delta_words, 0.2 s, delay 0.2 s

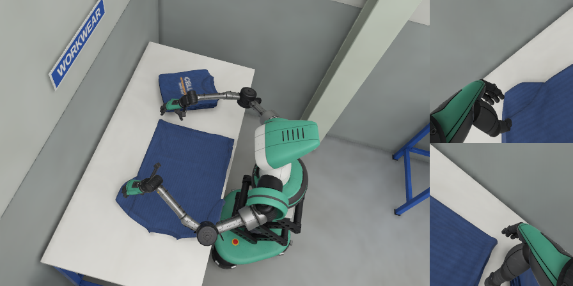R -41 1689 1200, 0 100 0, -97 0 25, 96, tips 16 -12 123, 21 105 124, 5 106 125, -12 107 122, -29 105 102. L -189 1675 718, 0 100 0, 97 0 -23, 46, tips 15 -17 124, 21 -77 126, 4 -77 126, -12 -78 121, -28 -80 109. Base. Camera 2623, 10 85 52, 99 -12 0

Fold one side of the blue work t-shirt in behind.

R right 0t499499500i500500500m500500500r500500500l500500500 L right 0 open 1t500500500i500500500m500500500r500500500 B533501498
